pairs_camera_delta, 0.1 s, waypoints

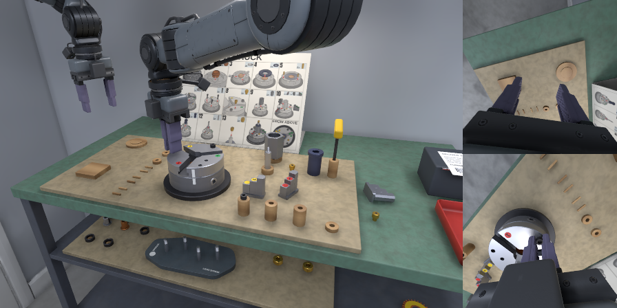R -135 -20 694, 3 90 43, -65 -32 69, 12. L -362 -137 823, 2 90 43, 69 -33 65, 62. Base. Camera 382, -2 -90 -43

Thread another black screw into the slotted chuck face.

R: position x=-3 y=+1 z=+0 rotation rx=+0.1 ry=+14.0 rz=+7.3 grip=-12 | L: position x=-1 y=+0 z=+0 | base forward=+1 left=+0 turn_left=+0.0
